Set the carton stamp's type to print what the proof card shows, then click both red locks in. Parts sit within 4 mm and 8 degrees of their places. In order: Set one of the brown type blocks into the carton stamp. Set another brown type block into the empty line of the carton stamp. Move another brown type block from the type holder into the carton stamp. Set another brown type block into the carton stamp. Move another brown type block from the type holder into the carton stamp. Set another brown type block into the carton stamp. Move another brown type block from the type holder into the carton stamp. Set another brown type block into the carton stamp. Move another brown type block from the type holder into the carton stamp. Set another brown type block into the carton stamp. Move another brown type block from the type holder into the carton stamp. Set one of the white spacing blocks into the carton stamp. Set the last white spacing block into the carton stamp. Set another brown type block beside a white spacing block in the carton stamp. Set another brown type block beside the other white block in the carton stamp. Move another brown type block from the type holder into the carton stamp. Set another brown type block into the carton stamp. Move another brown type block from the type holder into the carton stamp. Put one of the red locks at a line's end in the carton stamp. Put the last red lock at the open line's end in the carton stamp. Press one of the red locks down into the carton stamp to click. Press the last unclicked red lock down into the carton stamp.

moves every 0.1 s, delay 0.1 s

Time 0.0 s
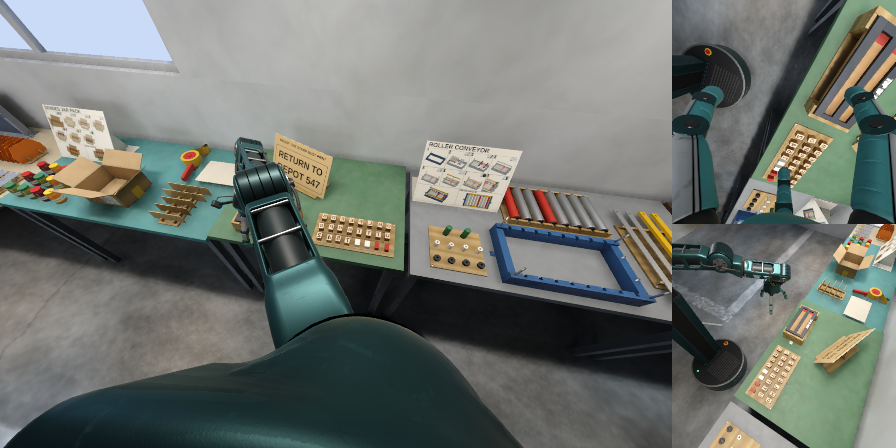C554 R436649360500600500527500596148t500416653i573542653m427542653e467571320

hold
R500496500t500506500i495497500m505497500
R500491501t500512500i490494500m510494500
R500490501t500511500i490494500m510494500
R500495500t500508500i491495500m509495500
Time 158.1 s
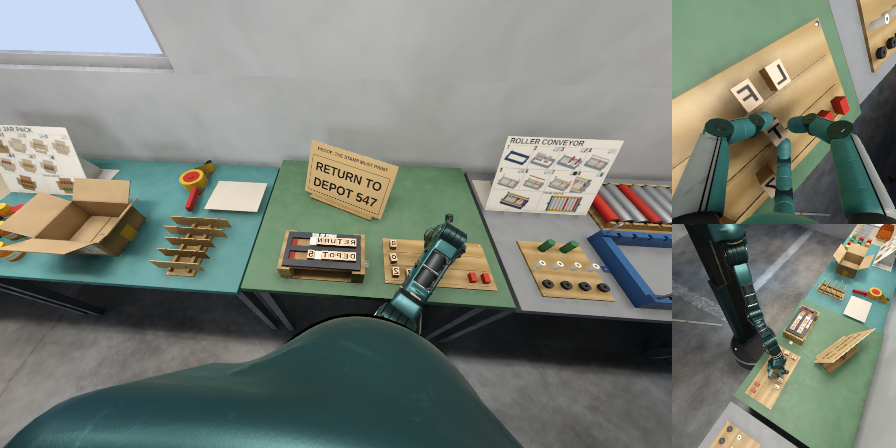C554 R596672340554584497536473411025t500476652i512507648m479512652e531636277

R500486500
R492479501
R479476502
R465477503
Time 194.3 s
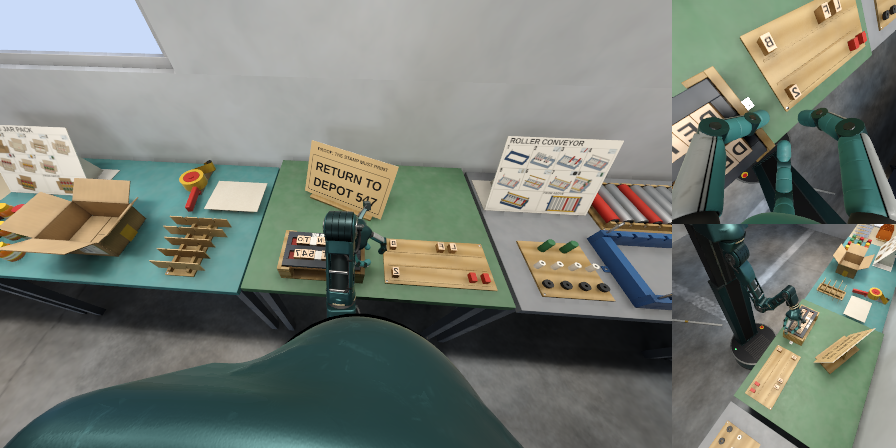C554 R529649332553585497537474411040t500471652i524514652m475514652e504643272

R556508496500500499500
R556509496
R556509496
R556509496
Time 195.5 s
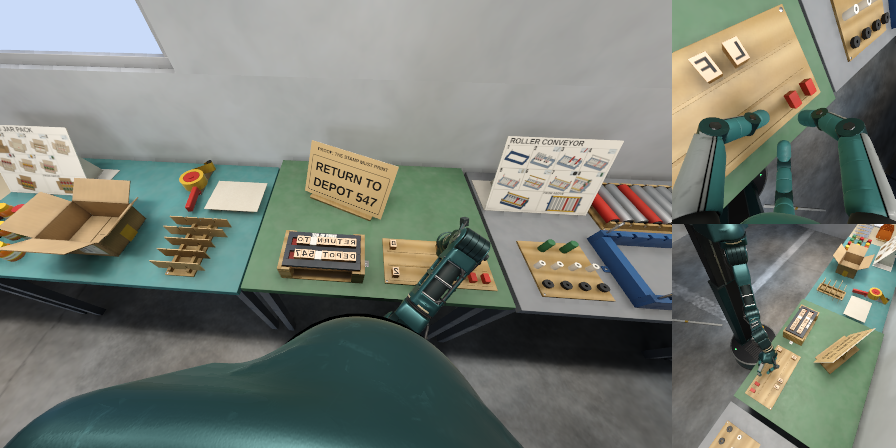C554 R601661327554584497536473411040t500471652i524514652m475514652e534636272

R553509496
R543509497
R528510498
R513509500
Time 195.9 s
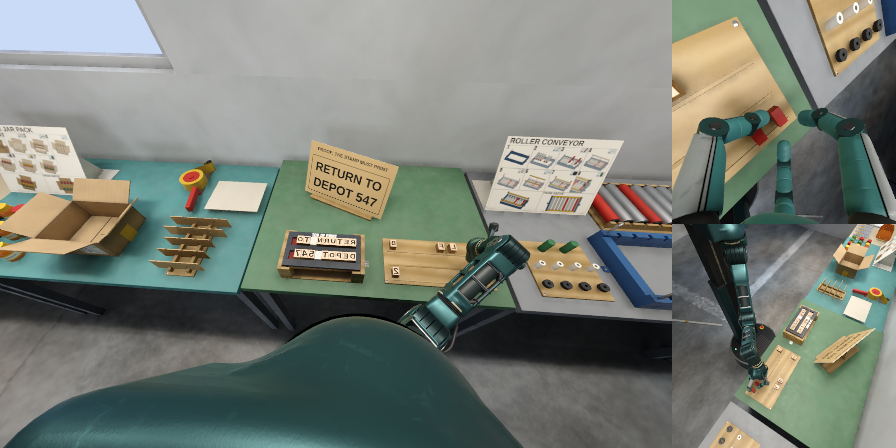C554 R623665325554584496536473411040t500471652i524514652m475514652e546629274

R504505500
hold
R499500500
hold
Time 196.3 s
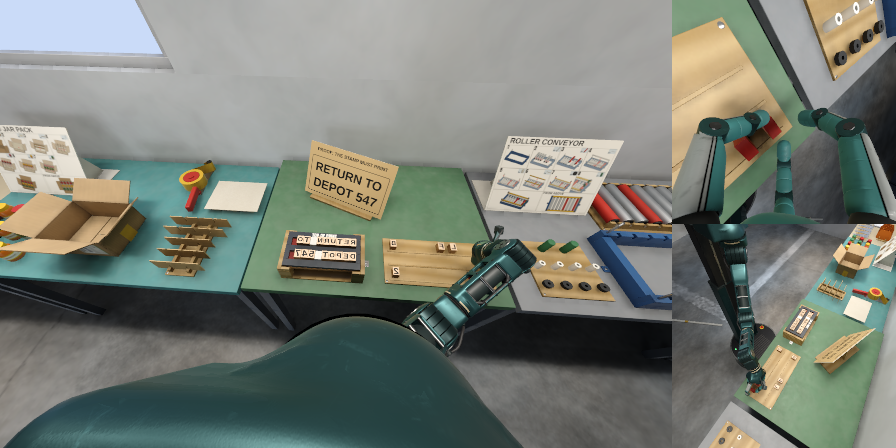C554 R626667325554584497536473411040t500471652i524514652m475514652e548628274

R500502500
R502506498
R502510497
R501511498
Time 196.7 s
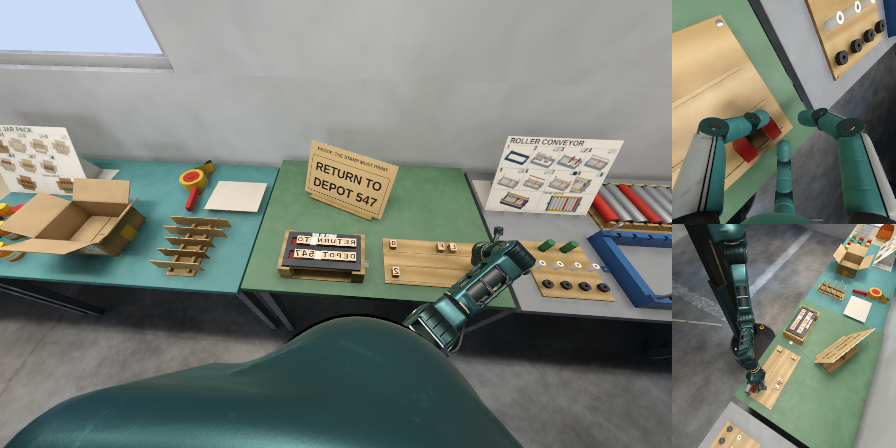C554 R627669324554584497536473411040t500471652i524514652m475514652e548628274

R500510499
R500507500
hold
hold
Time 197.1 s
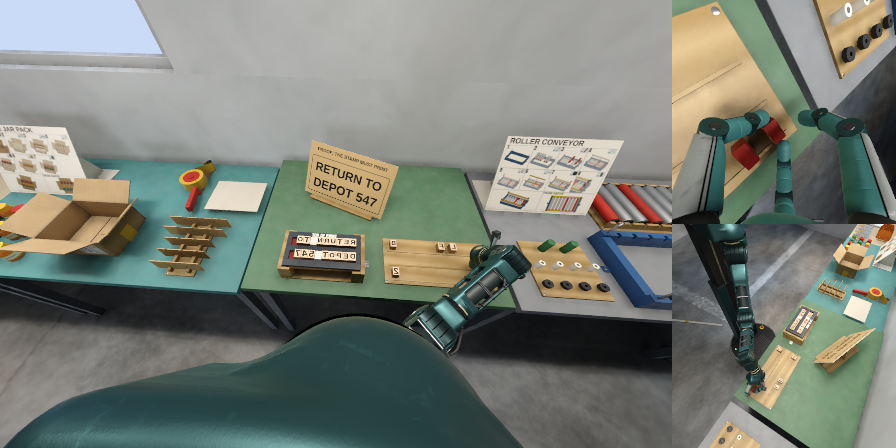C554 R627673324554584497536473411040t500471652i524514652m475514652e548628273

hold
R500500500t500505500i496498500m503498500
hold
Rt500505500i496498500m503498500
Rt500501500i499500500m501500500
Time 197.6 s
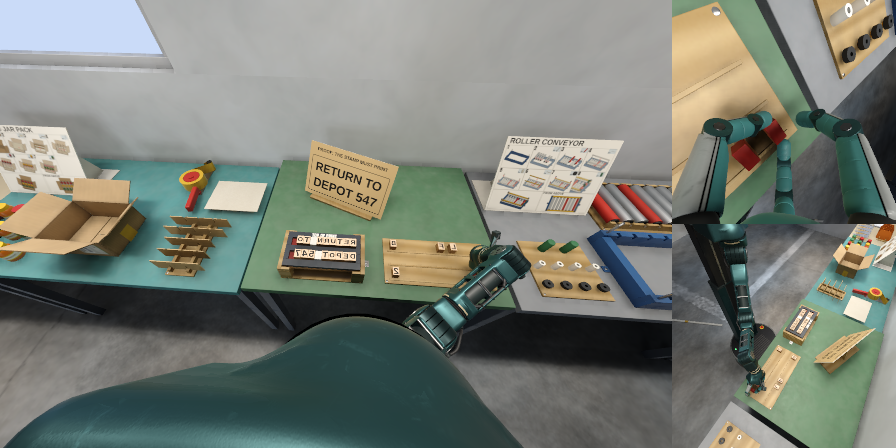C554 R627673324554584497536473411034t500475653i521512652m477513652e548628273

Rt500503498i496498498m505497498
Rt500507497i492496496m509495496
Rt500508497i491495496m511494496
hold
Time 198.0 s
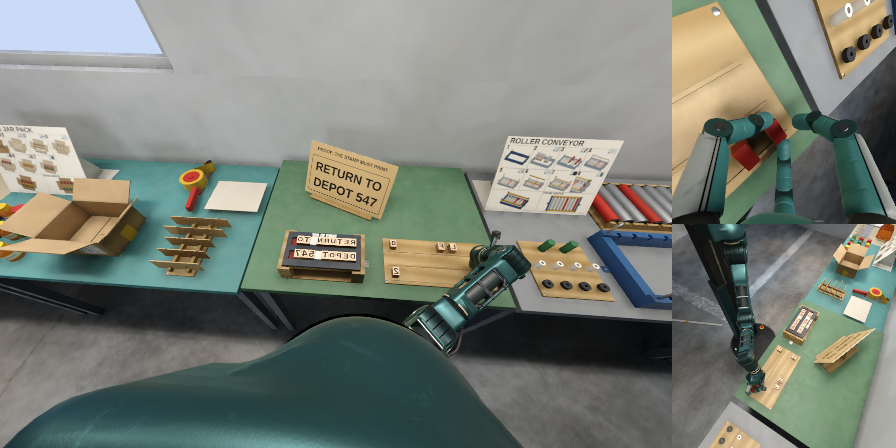C554 R627673324554584497536473411028t500476652i516509650m478513652e548628273

Rt500508497m510494496
hold
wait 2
R500495500
R500485500
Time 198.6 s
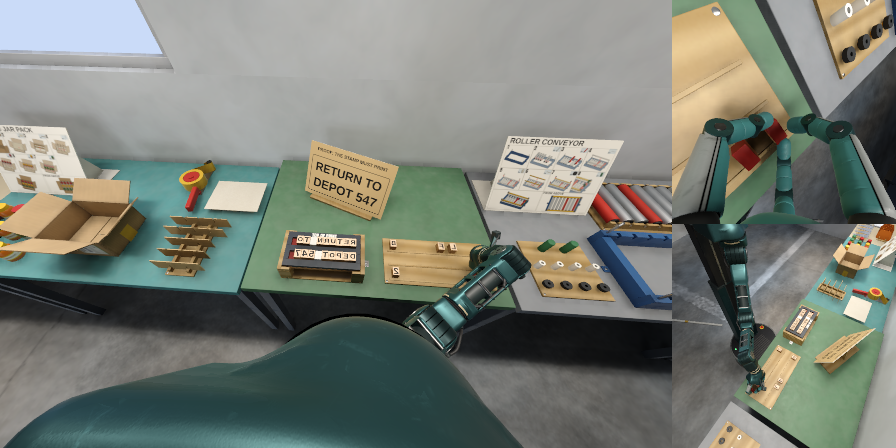C554 R627672324554584497536473411024t500476652i511506648m479512652e548628273

R492478502
R477477504
R461480506499501500500
R450485508
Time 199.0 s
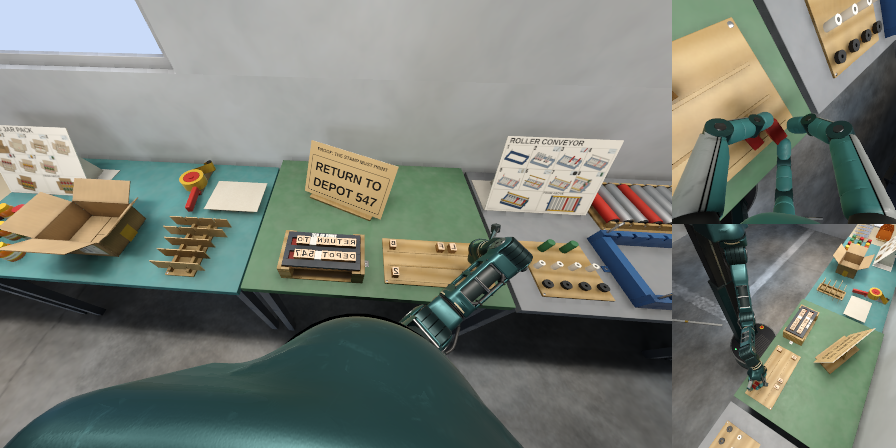C554 R621664325555584497536473411024t500477652i511506648m479512652e546629274

R445490509
R443492509
R444492509
R445491509
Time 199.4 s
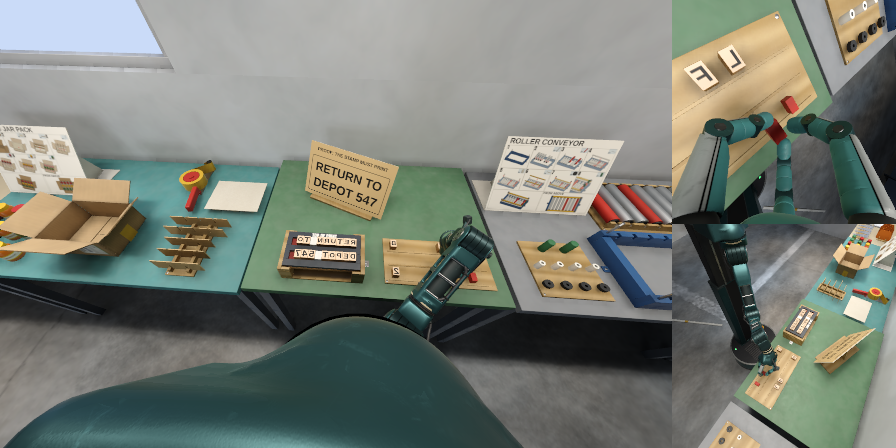C554 R598659329555584496536473411024t500477652i511506648m479512652e534636273

R444491509
R444491509
R444491510
R445491510
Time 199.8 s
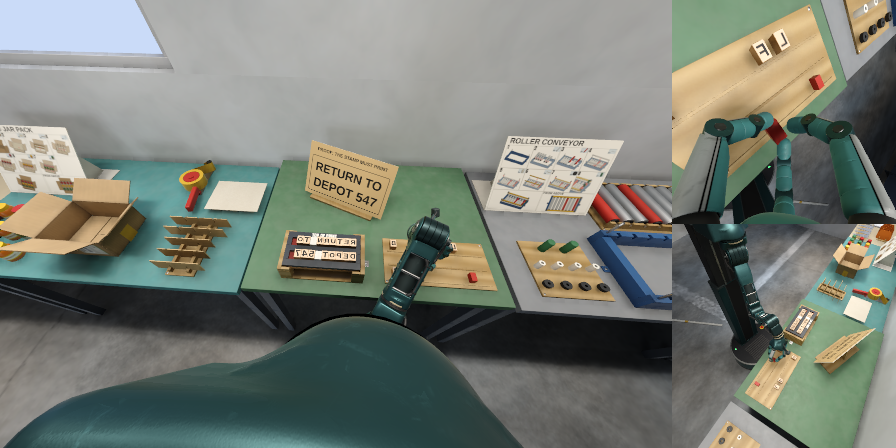C554 R574655333555584496536473411024t500477652i511506648m479512652e522640273

R445492509
R445491509
R444491510
R444491510
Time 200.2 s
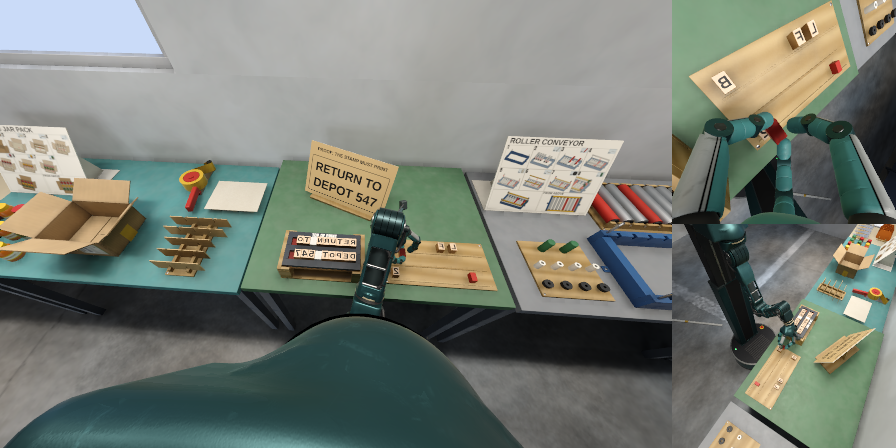C554 R551651336555584496536472411024t500477652i511506648m479512652e513641274

R444492509
R445494509
R444496509
R444498510
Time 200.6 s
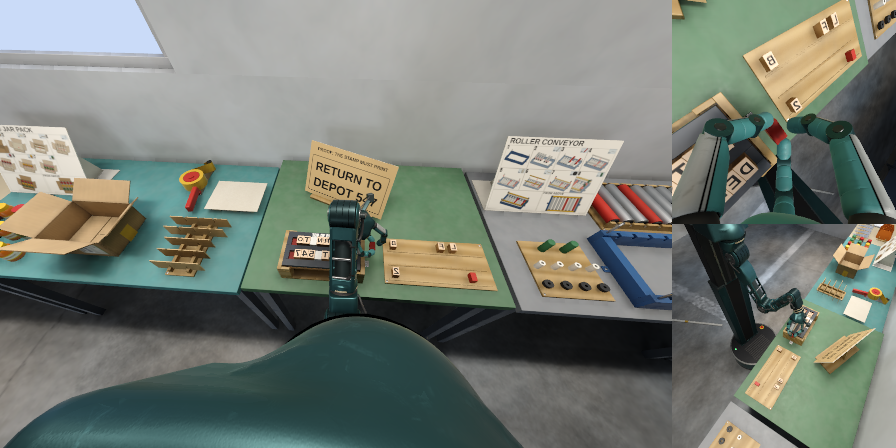C554 R527648340555584496536472411024t500477652i511506648m479512652e504640278

R444499510
R444500509
R444500509
R444500509
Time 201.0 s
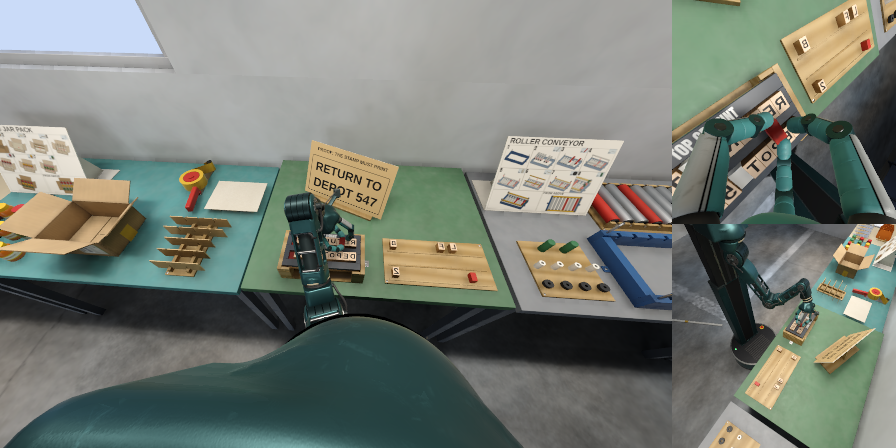C554 R503648344555583496535472411024t500477652i511506648m479512652e493638282

R444500510
R444500510
R445500509
R447500509
